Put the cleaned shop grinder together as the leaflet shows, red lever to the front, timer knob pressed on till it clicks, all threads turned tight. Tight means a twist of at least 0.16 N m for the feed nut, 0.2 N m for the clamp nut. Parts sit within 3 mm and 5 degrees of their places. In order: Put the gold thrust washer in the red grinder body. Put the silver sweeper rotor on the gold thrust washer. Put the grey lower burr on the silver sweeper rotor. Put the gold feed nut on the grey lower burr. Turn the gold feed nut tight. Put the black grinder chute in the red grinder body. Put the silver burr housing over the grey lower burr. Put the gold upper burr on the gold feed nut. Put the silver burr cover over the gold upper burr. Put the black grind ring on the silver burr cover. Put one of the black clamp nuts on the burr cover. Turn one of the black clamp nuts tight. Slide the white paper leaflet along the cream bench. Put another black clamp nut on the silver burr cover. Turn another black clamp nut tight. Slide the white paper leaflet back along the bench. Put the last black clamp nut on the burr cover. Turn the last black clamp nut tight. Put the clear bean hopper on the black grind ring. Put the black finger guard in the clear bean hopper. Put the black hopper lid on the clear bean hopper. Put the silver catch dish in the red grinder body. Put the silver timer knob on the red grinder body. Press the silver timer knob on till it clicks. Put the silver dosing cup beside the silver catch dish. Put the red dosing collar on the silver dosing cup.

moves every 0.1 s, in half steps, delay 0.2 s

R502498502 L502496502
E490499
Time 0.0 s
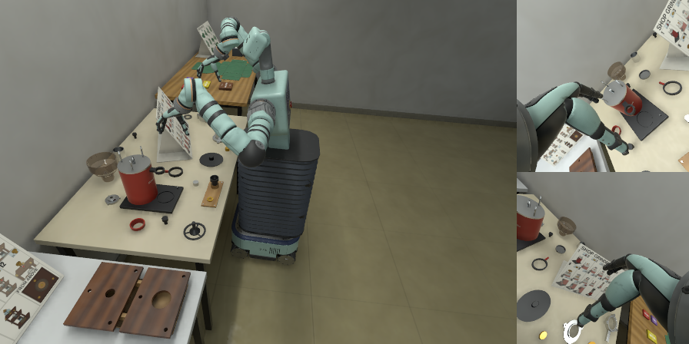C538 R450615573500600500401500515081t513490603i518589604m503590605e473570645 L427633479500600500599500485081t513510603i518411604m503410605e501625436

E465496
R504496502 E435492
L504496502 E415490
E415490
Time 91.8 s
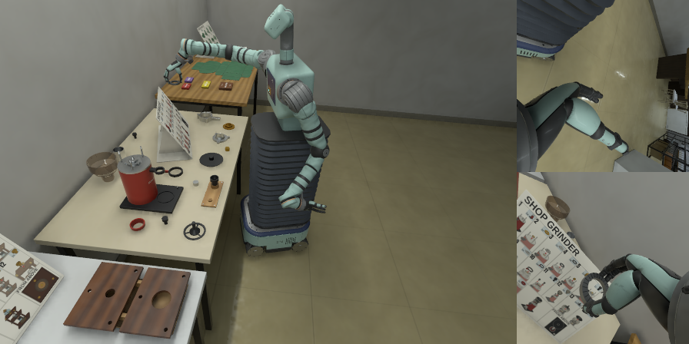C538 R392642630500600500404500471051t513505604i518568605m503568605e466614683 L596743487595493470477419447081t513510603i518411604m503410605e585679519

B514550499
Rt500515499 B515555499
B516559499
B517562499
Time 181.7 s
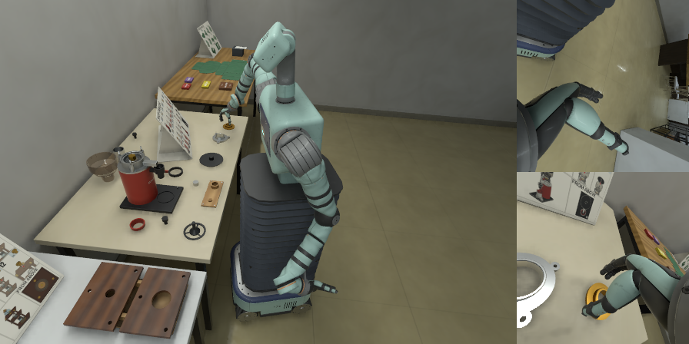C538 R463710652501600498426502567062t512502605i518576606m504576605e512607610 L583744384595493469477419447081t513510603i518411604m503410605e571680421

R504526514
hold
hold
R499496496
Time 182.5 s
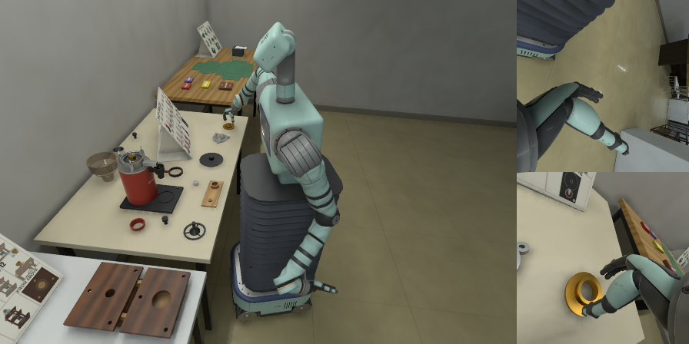C538 R466715660500600499426501568062t512502605i518576606m504576605e516616610 L583743384595494469477418447081t513510603i518411604m503410605e571680421

hold
R498496496
hold
hold
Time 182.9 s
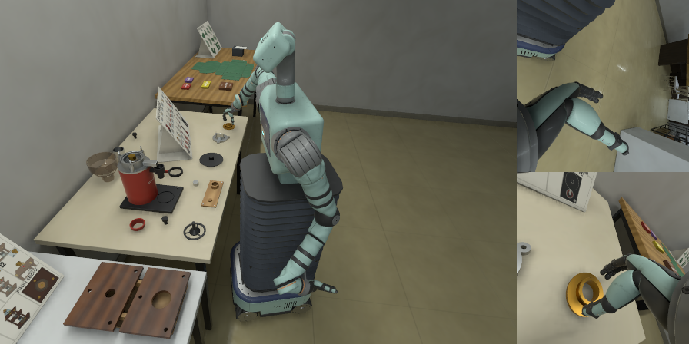C538 R465715659500600499426501568062t512502605i518576606m504576605e515615610 L583743384595493469477418447081t513510603i518411604m503410605e571680421

R500510498
R500522498
R500526498502500500500
R500522498
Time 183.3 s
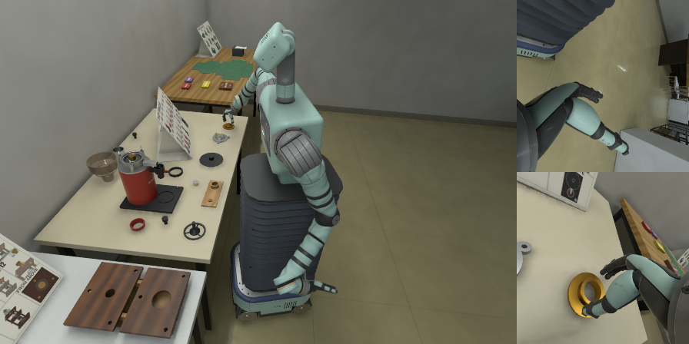C538 R465718659500600499426501568062t512502605i518576606m504576605e515618610 L583744384595493469477418447081t513510603i518411604m503410605e571680421

R500510498
hold
hold
Rt501503500i500496500m500495500
hold
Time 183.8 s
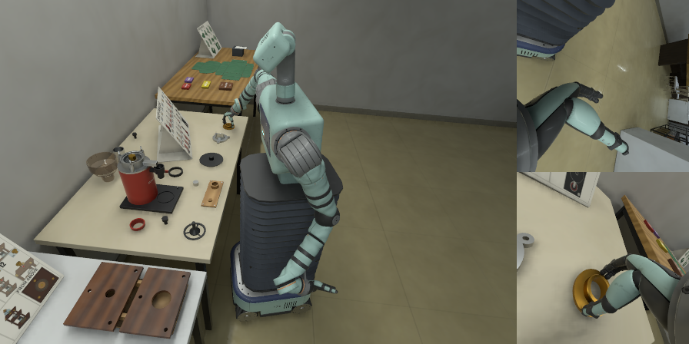C538 R465721659500600500426500568061t512502605i518575606m504576605e515621610 L583744384595493469477418447081t513510603i518411604m503410605e571680421

Ri500496500
Rt500503500i500496500m500495500
Ri500496500m500495500
Rt500503500i500496500m500495500
Rt500503500i500495500m500495500
Rm500495500
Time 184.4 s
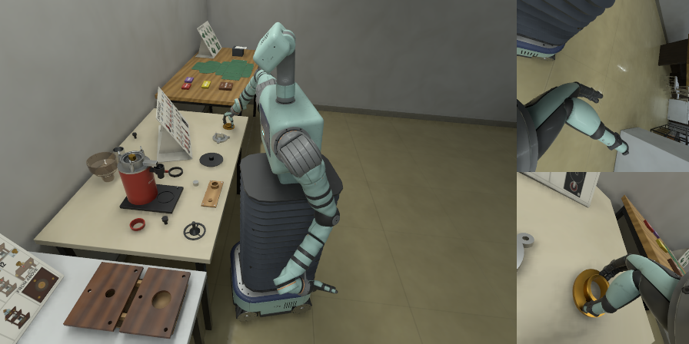C538 R465721659500600500426500568051t513506605i518570606m504569605e515621610 L583744384595493469477418447081t513510603i518411604m503410605e571680421

Rt500503500i500495500m500501500
Rt500499500i500495500m500501500
Ri500498500
Rt500509499i500493499m500495499
Rt501520497i500487497m500492498
Rt502528494i500482496m500490498
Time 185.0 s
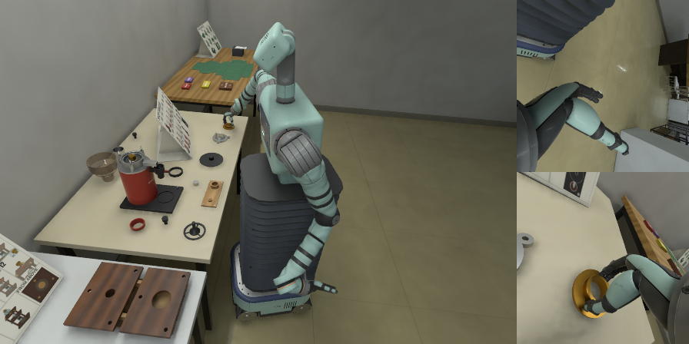C538 R465721659500600500426500568045t513509605i517566605m504567605e515621610 L583743384595493469477418447081t513510603i518411604m503410605e571680421

hold
Rt502528494i499480496m500489498
R499482496t502527494
R497458492
R486444472
R473446435e471422496
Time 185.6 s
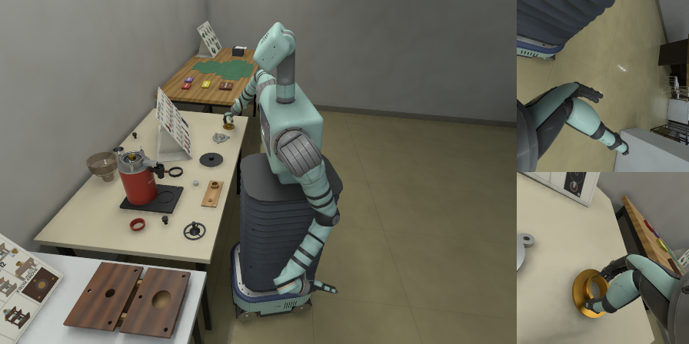C538 R465719659500600500427500568042t513510605i517565605m503565605e514617610 L583743384595493469477418447081t513510603i518411604m503410605e571680421

R464452412e471430492
R459458404
R457460405498498500500
R456462407
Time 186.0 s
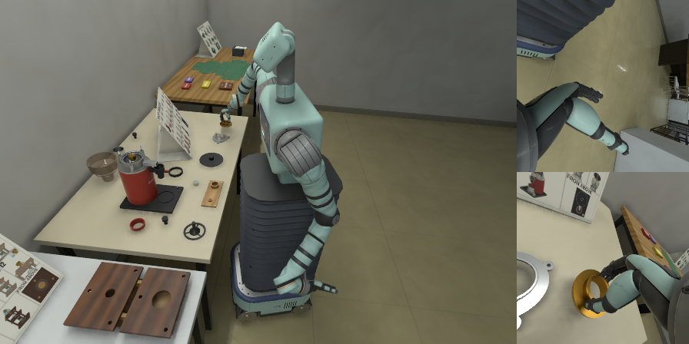C538 R459709644500600501427500568042t513510605i517565605m503565605e507601608 L583744384595494469477419447081t513510603i518411604m503410605e571680421

R456462407
R456460407
R456458407
R454458409
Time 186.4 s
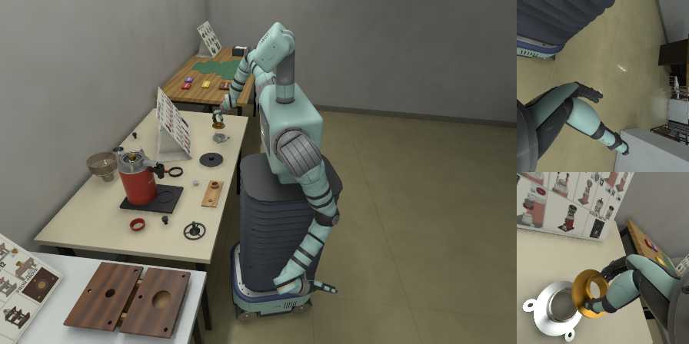C538 R449701624500600500426500568042t513510605i517565605m503565605e500591605 L583743384595493469477418447081t513510603i518411604m503410605e571680421

R454460409500498500500
R456460409
R456460409498498500500e519548520
R454460411e521580525
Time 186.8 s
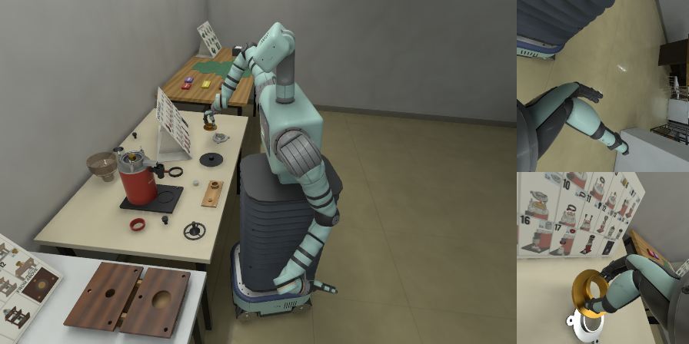C538 R439693604500600501426499567042t513510605i517565605m503565605e499591604 L583743384595493469477419447081t513510603i518411604m503410605e571680421

R454460411e507598519
R454460409500498500500e479596507
R454460409
R452458407500496500500
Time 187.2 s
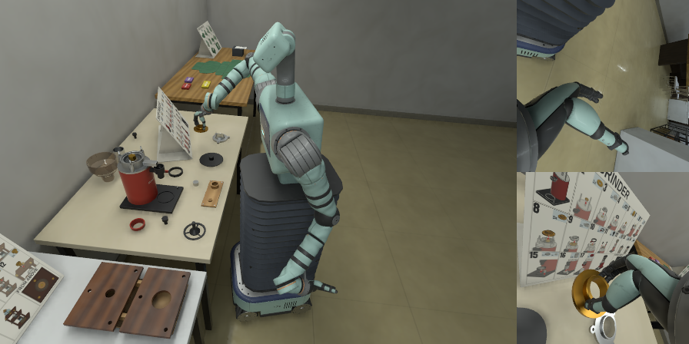C538 R429685584500600500425500567042t513510605i517565605m503565605e500611608 L583744384595494469477418447081t513510603i518411604m503410605e571680421

R452458407
R454458409t501528493
R454458411500498500500
R454456411500496500500
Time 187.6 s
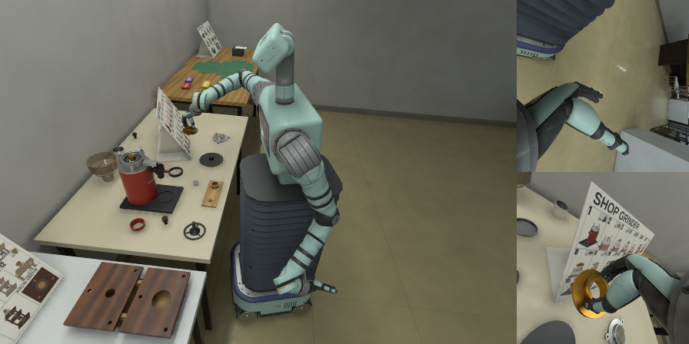C538 R418677564501600500424501565042t513510605i517565605m503565605e484628602 L583743384595493469477419447081t513510603i518411604m503410605e571681421

R454456411500496502500
R454458411498496502500
R456458411498496502500
R456458411500496500500
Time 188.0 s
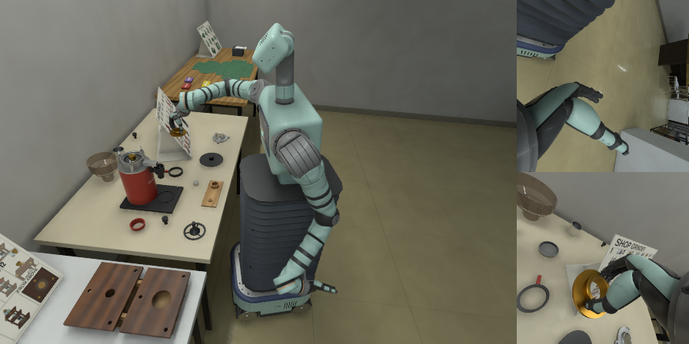C538 R408669544501600500423500563042t512510604i517564605m503565605e465633589 L583743384595493469477419447081t513510603i518411604m503410605e571681421

R456458411500496500500
R456458411498494502500e443492419
R456460413498494502500e449482420
R456460413500494502500e451466420
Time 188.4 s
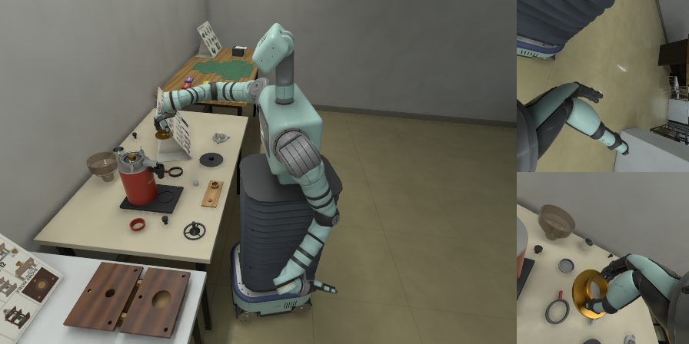C538 R397661524501600500421501561042t512510604i517565605m503565605e450630571 L583743384595493469477419447081t513510603i518411604m503410605e571680421

R456464411498494502500
R456466409498494502500
R458472409498492502500
R460482408498492502500
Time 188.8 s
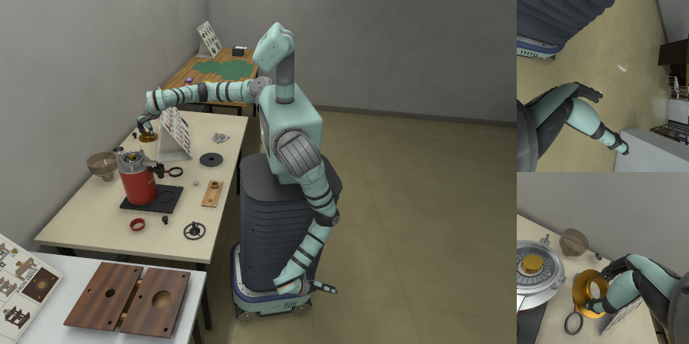C538 R386653504501600500418501557042t512510604i517565605m503565605e440624551 L583744383595493469477419447081t513510603i518411604m503410605e571680421

R468500427498492502500
R482526458
R494530485498498502500
R500514500
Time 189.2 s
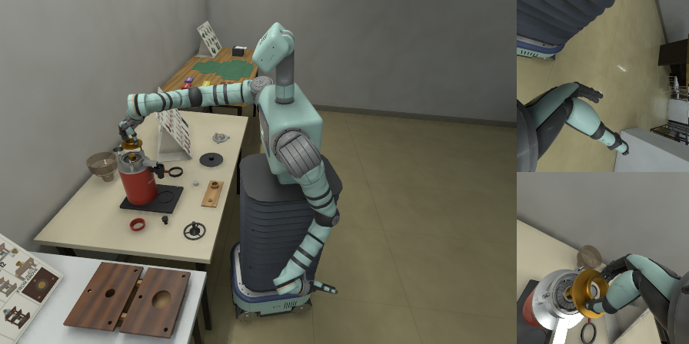C538 R378652486501600501415501553042t512510604i517564605m503565605e438624535 L583744383595493469477419447081t513510603i518411604m503410605e571680421

hold
hold
hold
hold
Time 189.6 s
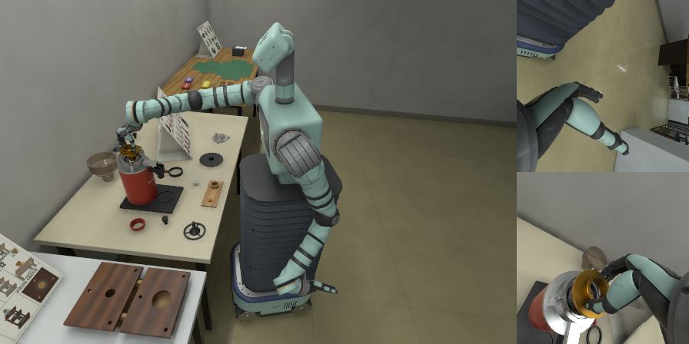C538 R377656485500600500415500552042t512510604i517564605m503565605e438625534 L583744383595493469477419447081t513510603i518411604m503410605e571680421

hold
R505496505
hold
hold
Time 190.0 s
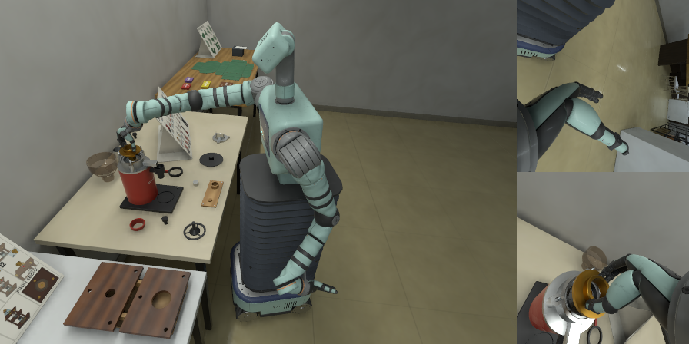C538 R377656485500600500415500552042t512510604i517564605m503565605e438625535 L583744383595493469477419447081t513510603i518411604m503410605e571680421

hold
R502502500502500500500
R500510500504500499500
R500514502504500501500
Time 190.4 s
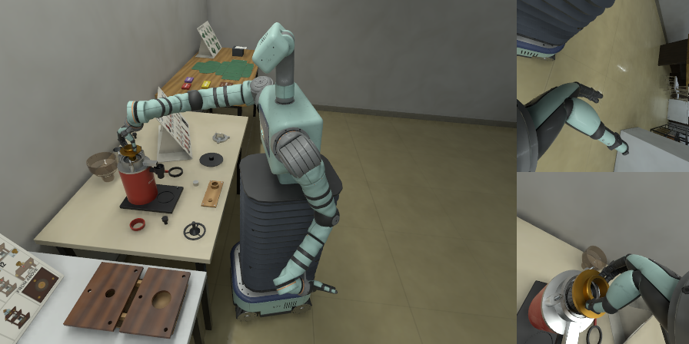C538 R378656485500600500415500552042t512510604i517564605m503565605e438626535 L583744383595493469477419447081t513510603i518411604m503410605e571680421

R502514502
R504514501
R504516501
R502518502
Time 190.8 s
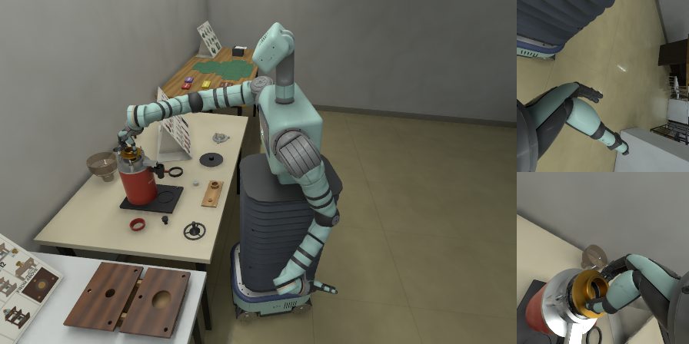C538 R377660485500600502415499552042t512510604i517564605m503565605e439628534 L583744383595493469477419447081t513510603i518411604m503410605e571680421

R502518502
R502510500
hold
hold
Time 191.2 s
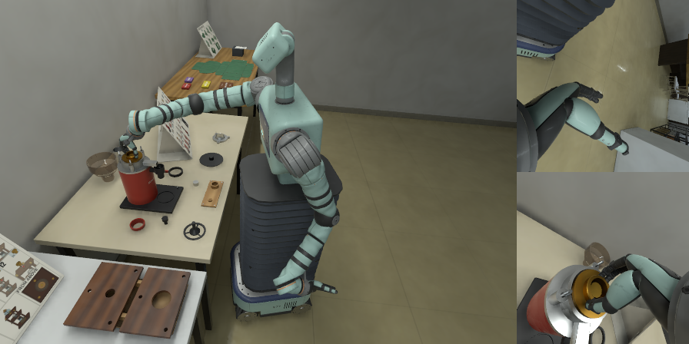C538 R377665485500600502415499552042t512510604i517565606m503565605e439630534 L583744383595493469477419447081t513510603i518411604m503410605e571680421

hold
R502496502t502521497i499485497m501492498
Rt501507499i500495499m500497499
Rt500499500i500501500m500501500
Rt500499500
Rt500499500i500502500m500502500
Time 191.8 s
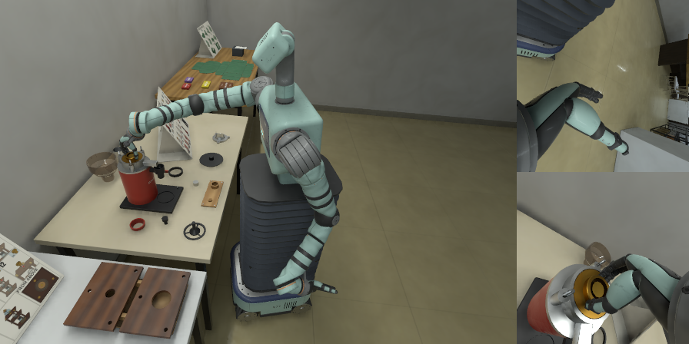C538 R377665485500600502415499552045t512508604i517566605m503566605e439630534 L583744383595493469477419447081t513510603i518411604m503410605e571680421

Rt500499500i500502500m500503500
Rt500496500i500506500m500506500
Rt500491500i500510500m500510500
Rt500490500i500513500m500512500
hold
Rt500497500
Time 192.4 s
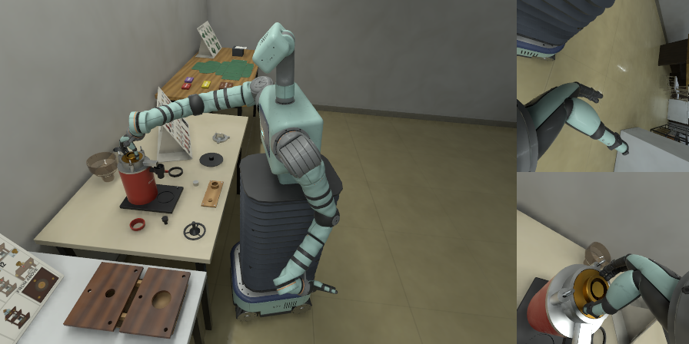C538 R377665485500600502415499552064t512500605i518576606m503576606e439630534 L583744383595493469477419447081t513510603i518411604m503410605e571680421

hold
hold
R502496502
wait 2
R502492502
R502470504
R507450509
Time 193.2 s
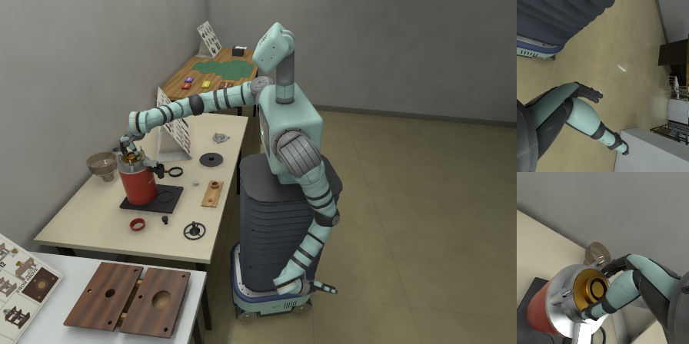C538 R378665485500600502415499552072t512497604i518581606m503581605e439630534 L583744383595493469477419447081t513510603i518411604m503410605e571680421

R527466539500504500500
R546494573500508500500
R554510588500508498500
R556518590500510498500
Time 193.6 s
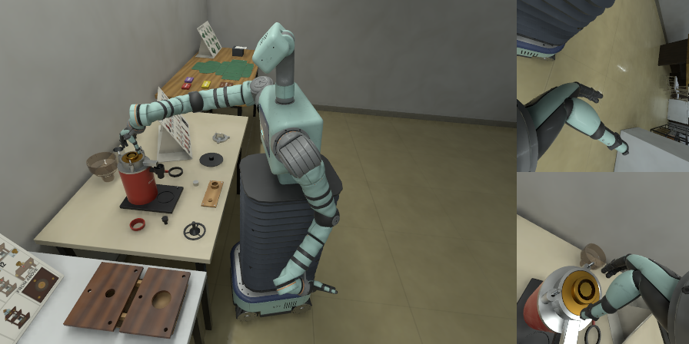C538 R381659491499600502416498554072t512497604i518581606m503581605e440629544 L583744383595493469477419447081t513510603i518411604m503410605e571680421

R556522590500510498500
R558524587502510498500
R558524587502512498500
R558526587500512498500
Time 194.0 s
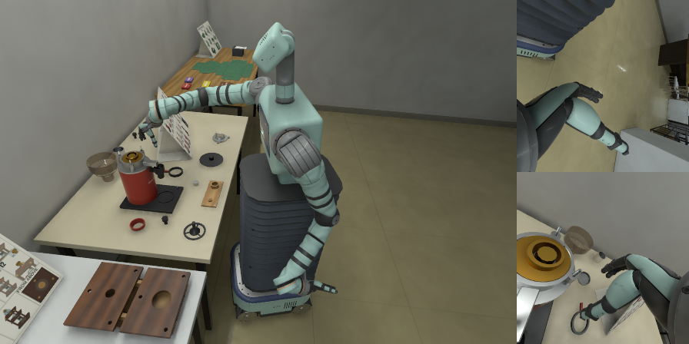C538 R393663511499600501420498560072t512497605i518581606m503581605e447631565 L583744384595493469477419447081t513510603i518411604m503410605e571680421

R556526588500512498500
R556526588502514498500e558500571
R555528586500514498500
R556530588500514498500
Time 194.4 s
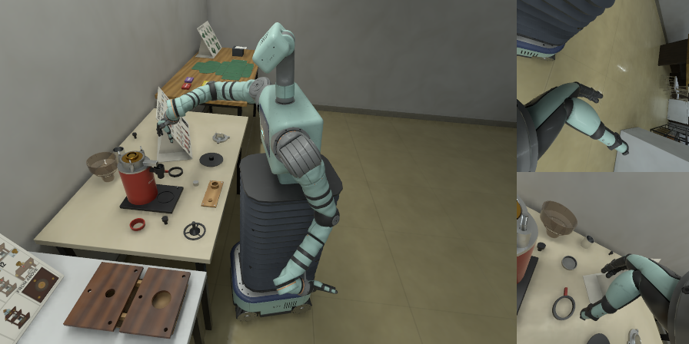C538 R405669530499600501425498566072t512497605i518581606m503581605e458630583 L583744384595493469477419447081t513510603i518411604m503410605e571680421

R554530588502514498500
R554528586502516498500
R552528586500516498500
R550530586500516498500
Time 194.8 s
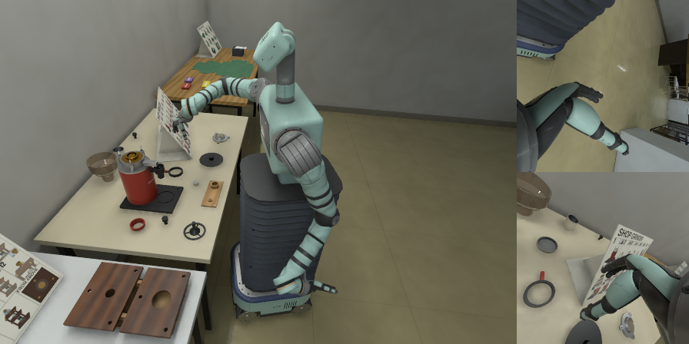C538 R417676550500600501433499574072t512497605i518581606m503581605e474627597 L583744384595493469477419447081t513510603i518411604m503410605e571680421

R550530586500516500500
R550530586500518500500
R549532584502518500500
R547532585502520500500
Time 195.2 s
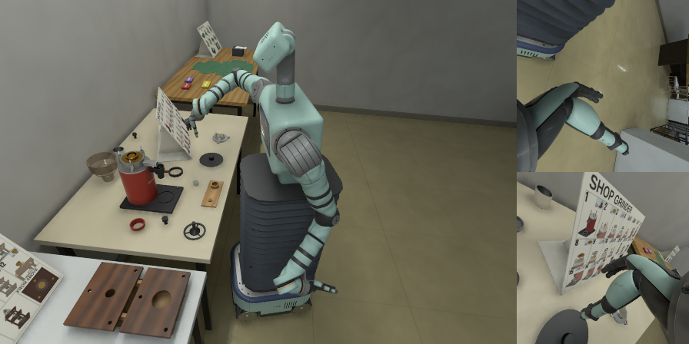C538 R428684569500600500443500582072t512497605i518581606m503581605e489616605 L583744384595493469477419447081t513510603i518411604m503410605e571680421

R546532587500520500500
R546534587500520500500
R545536585500522500500
R543534585500524500500
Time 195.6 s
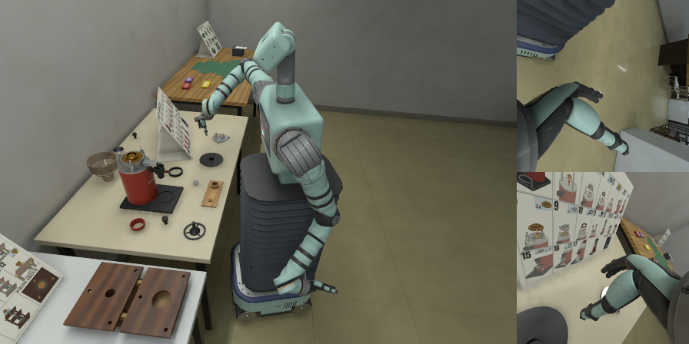C538 R439692589500600500456500590072t512497605i518581606m503581605e497606607 L583744384595493469477419447081t513510603i518411604m503410605e571680421

R541534585500524500500
R541536585500524500500
R541540581502524500500
R538542572502524500500
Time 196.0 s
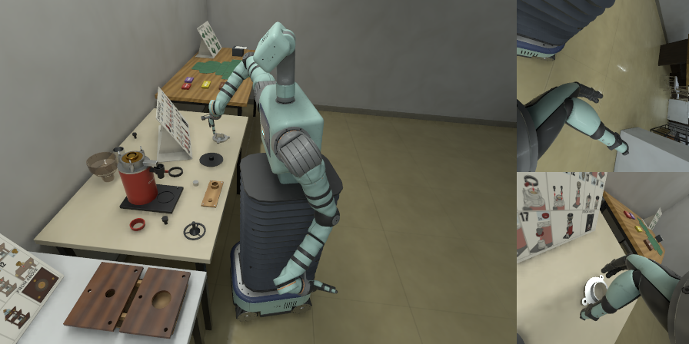C538 R448701608500600499473501596072t512497604i518581606m503581605e500602608 L583744384595493469477419447081t513510603i518411604m503410605e571680421

R524546547500516500500
R511542521500506500500
R505524505502502500500
hold
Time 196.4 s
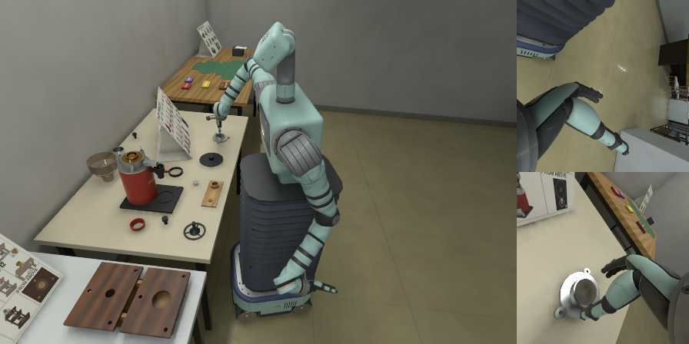C538 R455711622500600499486501599072t512497605i518581606m503581605e502610609 L583743384595493469477418447081t513510603i518411604m503410605e571680421

hold
hold
R500498498
hold
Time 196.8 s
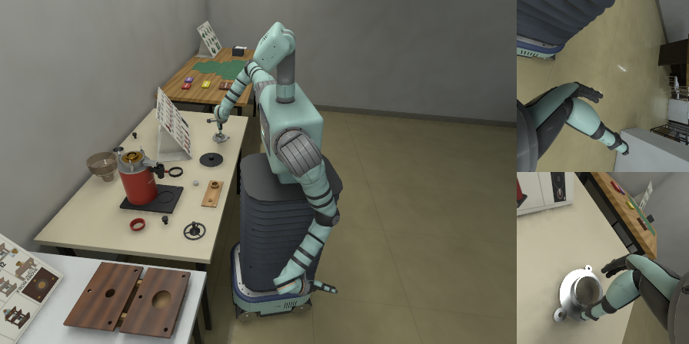C538 R455714622501600500487500599072t512497605i518581606m503581605e502611609 L583743384595493469477419447081t513510603i518411604m503410605e571680421

R498504498
R496518497
R496528497
R498528498
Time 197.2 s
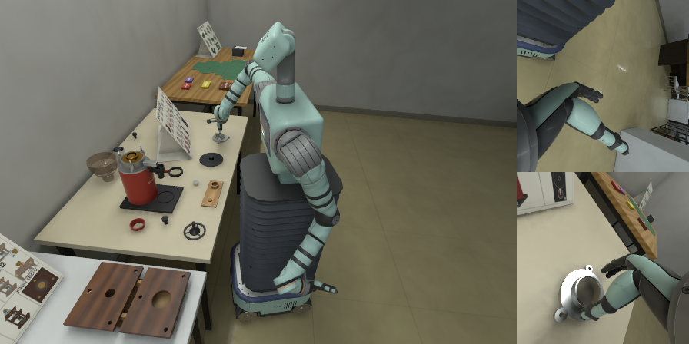C538 R455715622501600500487500599072t512497605i518581606m503581605e502614609 L583744384595493469477418447081t513510603i518411604m503410605e571680421

R500520498
R500508498
Rm501500500
hold
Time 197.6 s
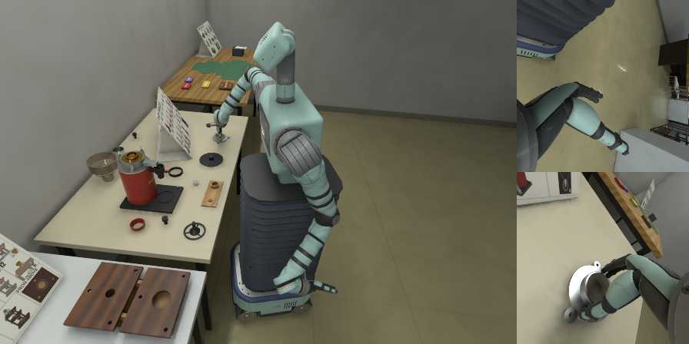C538 R454721622501600500487500599072t512497605i518581606m503581605e502619609 L583743384595493469477418447081t513510603i518411604m503410605e571680421

Rm501500500
Rt500505500i500496500m500495500
hold
Rm500494500
R502498498t500504500i500497500m500495501
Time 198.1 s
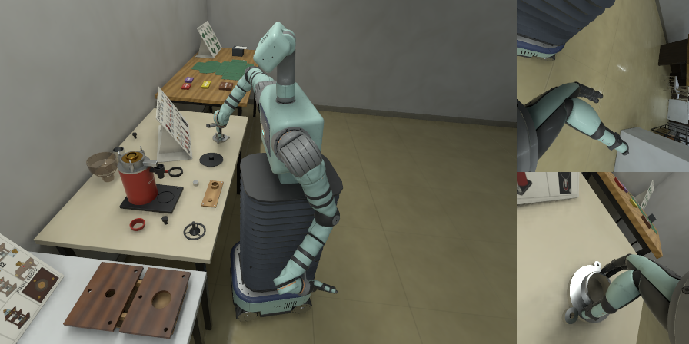C538 R454721622501600500487500599066t512501605i517578606m503579605e502620609 L583744384595493469477418447081t513510603i518411604m503410605e571680421

Rt500504500i500496500m500494501
Rt500504500m500495500
Rt500504500i500496500m500495500
Rt500499500i500496500m500495500
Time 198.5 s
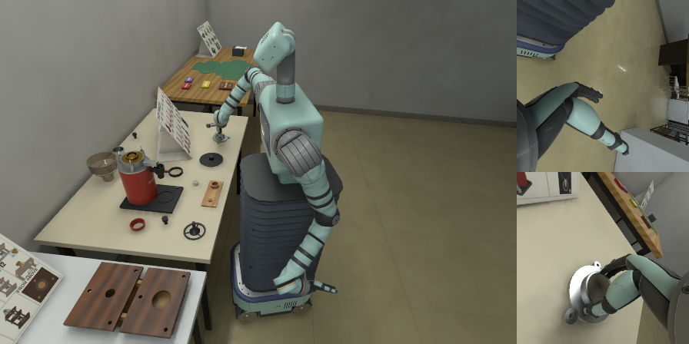C538 R454721622500600500487500599058t512504605i517574606m503575605e502619609 L583744384595493469477419447081t513510603i518411604m503410605e571680421

Rm500495500
Rt500501500i500501500m501500500
Rt501516500i500493500m500497500
Rt502530496i500485499m500493499
Rt503538492i500477497m500488498
hold
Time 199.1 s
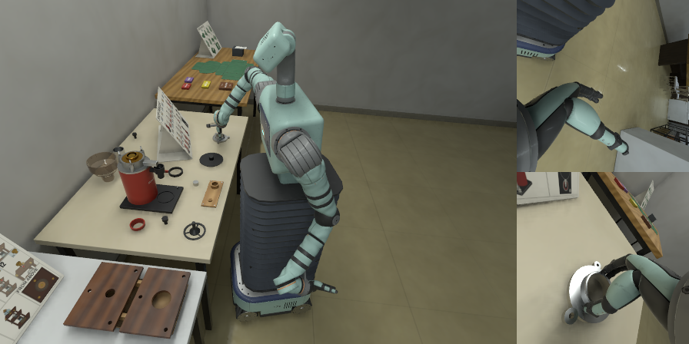C538 R454721622500600500487500599054t513507605i518572606m503573605e502619609 L583744384595493469477419447081t513510603i518411604m503410605e571680421

Rt502536491i499476496m501486498
hold
R500484498
R497458494498498500500
R489438477500488500500
R475434451500474500500
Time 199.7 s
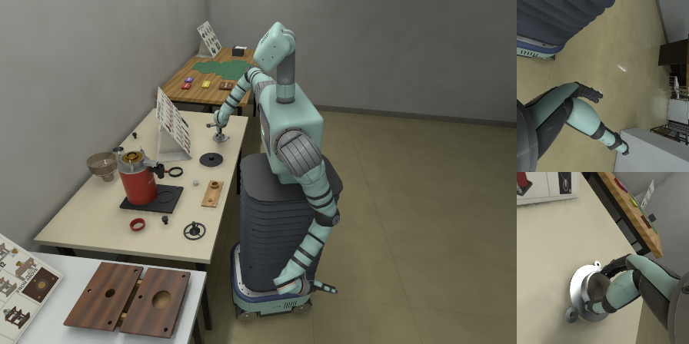C538 R454719622500600500487500599052t513508605i518572606m504573605e502615609 L583743384595493469477418447081t513510603i518411604m503410605e571680421

R467440434500466500500
R464446428500462500500
R463450430500462500500
R463450432498462500500
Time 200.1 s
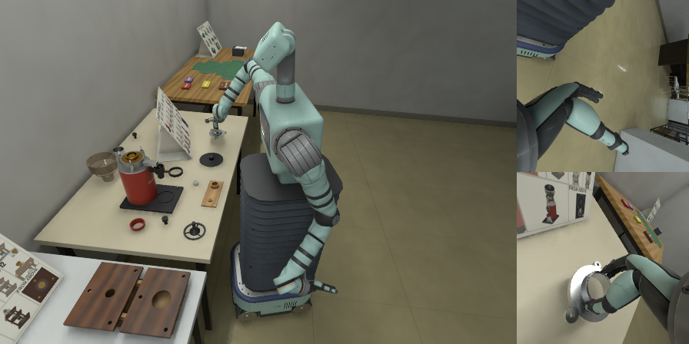C538 R448706611500600500467500594052t513508605i518572606m504573605e500605608 L583744384595493469477419447081t513510603i518411604m503410605e571680421

R463450432498462500500
R465450430500462500500
R465452430500464500500
R465454432498464500500
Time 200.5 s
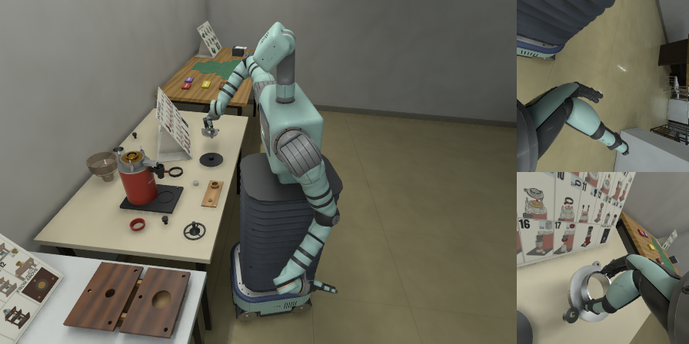C538 R440696596500600500441500581052t513508605i518572606m504573605e499601607 L583743384595493469477418447081t513510603i518411604m503410605e571680421

R465456434498462500500
R465456432500462502500
R465458432500464502500
R465458434498464500500
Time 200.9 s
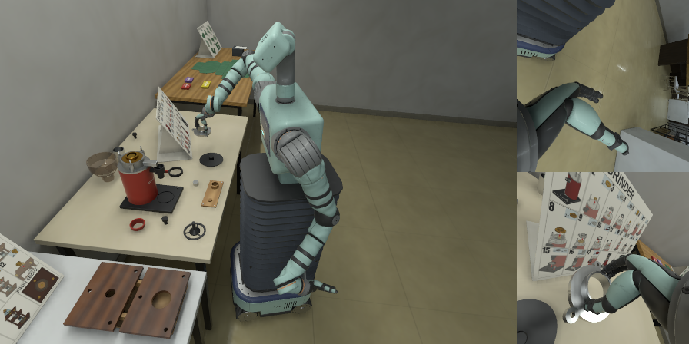C538 R432687581500600500420500560052t513508605i518572606m504573605e497600607 L583743384595493469477419447081t513510603i518411604m503410605e571680421

R465460434498462500500
R465460434500462500500
R467464434500464500500
R467464434498464502500
